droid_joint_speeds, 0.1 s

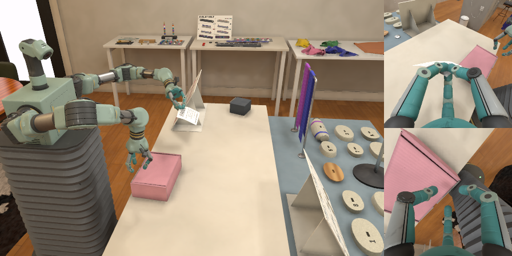R joints 114 21 -124 105 -88 76 43, 451 -95 154, -10 -1 -99, -99 -10 10, 49, tips 0 -32 147, 29 16 147, -28 16 147. L joints 77 66 -73 94 -67 51 -114, 591 266 272, 48 -75 -45, -53 -66 53, 0, tips 0 7 146, 7 -2 147, -7 -4 146. Torso joints 344. Base. Camera 843 -1144 942, -12 87 -48, 99 13 -2

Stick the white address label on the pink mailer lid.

[-0.09, -0.21, 0.02, -0.60, 0.06, 0.10, 0.20, 0.73, 0.000, 0.020, 0.000, -0.016, -0.009, 0.001, 0.021, -0.012, 0.000, -0.52, 0.15, -0.03, 0.73, 0.16, -0.99, 0.52, 1.00, 0.000, 0.000, 0.000, 0.000, 0.000, 0.000, 0.000, 0.000, 0.000, 0.000, 0.000, 0.000, 0.00]
